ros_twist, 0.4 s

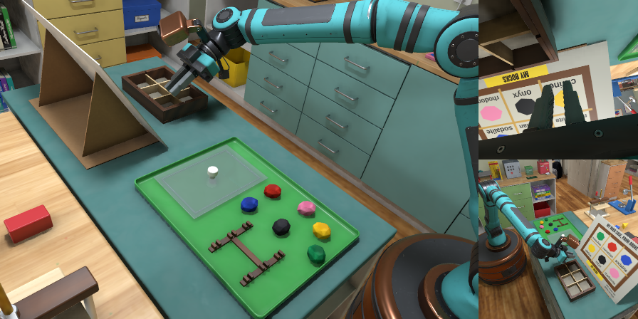R 862 -471 97, 70 40 -59, -50 87 0, 14. Base. Camera 910 406 600, -22 -74 -63, -98 18 12

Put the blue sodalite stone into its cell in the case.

twist: {linear: {x: -0.098, y: 0.235, z: 0.000}, angular: {x: 0.02, y: -0.04, z: -0.14}}
gripper: {position: 0.057}
cmd_vel: {linear: {x: 0.000, y: 0.000}, angular: {z: 0.000}}
